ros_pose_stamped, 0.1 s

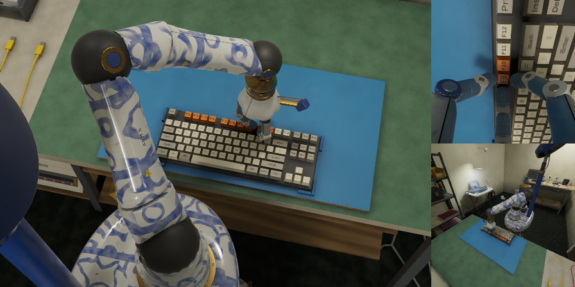R 418 -98 914, 0 0 -100, -88 48 0, 15, tips 0 -19 146, 15 10 146, -8 5 146. Base. Camera -254 -189 2132, 44 13 -89, 22 -97 -3
pose: {position: {x: 0.4184, y: -0.0977, z: 0.9139}, orientation: {x: 0.509, y: -0.861, z: -0.001, w: 0.001}}
gripper: {position: 0.0147}
thumb: {thumb_x: 0.0000, thumb_y: -0.0186, thumb_z: 0.1464}
index: {index_x: 0.0152, index_y: 0.0098, index_z: 0.1460}
middle: {middle_x: -0.0082, middle_y: 0.0046, middle_z: 0.1455}
base: {forward: 0.0000, left: 0.0000, turn_left: 0.000}

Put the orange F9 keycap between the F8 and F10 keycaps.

pose: {position: {x: 0.4184, y: -0.0976, z: 0.9156}, orientation: {x: 0.509, y: -0.861, z: -0.001, w: 0.001}}
gripper: {position: 0.0153}
thumb: {thumb_x: 0.0000, thumb_y: -0.0174, thumb_z: 0.1464}
index: {index_x: 0.0166, index_y: 0.0106, index_z: 0.1462}
middle: {middle_x: -0.0087, middle_y: 0.0050, middle_z: 0.1460}
